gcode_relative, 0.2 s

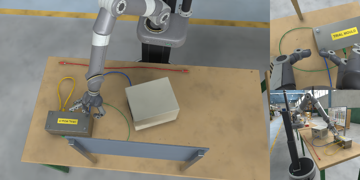R 629 -284 1015, 46 -11 -88, -21 -98 2, 22, tips 0 -24 157, 30 122 159, 0 22 160, -30 125 157. Base. Camera 1023 94 2408, -39 -10 -91, -19 98 -3

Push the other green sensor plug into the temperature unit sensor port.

G91 G1 X13.3 Y30.6 Z-0.8 A2.8 B3.0 C-4.4 S22.7
